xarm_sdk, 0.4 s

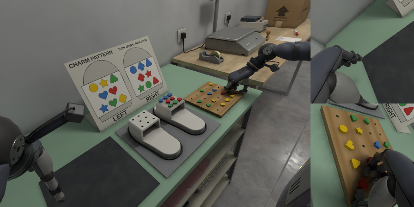R 444 -421 12, 2 2 -100, 68 73 3, 16, tips 17 25 106, 17 69 108, 6 43 74, -10 40 66, -21 39 60. L 482 356 174, 0 0 -100, -100 -2 0, 96, tips 15 12 123, 21 -103 125, 4 -106 126, -13 -107 121, -28 -104 102. Camera 158 303 491, 64 -50 -58, -67 -74 -10
right.set_servo_cartesian([443.8, -421.3, 11.9, 178.6, -0.1, 136.8])
right.set_gripper_position(144)
right.move_thumb(16.8, 24.9, 106.3)
right.move_index(17.0, 69.2, 107.5)
right.move_middle(6.0, 43.3, 73.7)
right.move_ring(-9.7, 40.1, 65.9)
right.move_little(-21.4, 39.0, 59.6)
left.set_servo_cartesian([481.8, 356.0, 174.4, 179.9, -0.1, -89.1])
left.set_gripper_position(850)
left.move_thumb(14.7, 12.4, 122.9)
left.move_index(20.6, -103.3, 125.0)
left.move_middle(3.6, -106.4, 125.9)
left.move_ring(-12.7, -107.0, 121.3)
left.move_little(-27.9, -104.2, 102.3)

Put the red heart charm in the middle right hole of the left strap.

right.set_servo_cartesian([443.8, -421.4, 11.7, 178.5, -0.1, 136.8])
right.set_gripper_position(69)
right.move_thumb(17.8, 29.9, 106.3)
right.move_index(17.8, 61.0, 107.6)
right.move_middle(6.0, 43.3, 73.8)
right.move_ring(-9.7, 40.0, 65.5)
right.move_little(-21.6, 39.1, 59.8)
left.set_servo_cartesian([481.7, 356.0, 174.5, 179.9, -0.1, -89.1])
left.move_thumb(14.5, 11.7, 122.6)
left.move_index(20.7, -104.6, 124.7)
left.move_middle(3.7, -106.6, 125.8)
left.move_ring(-12.6, -107.2, 121.2)
left.move_little(-27.8, -104.3, 102.2)
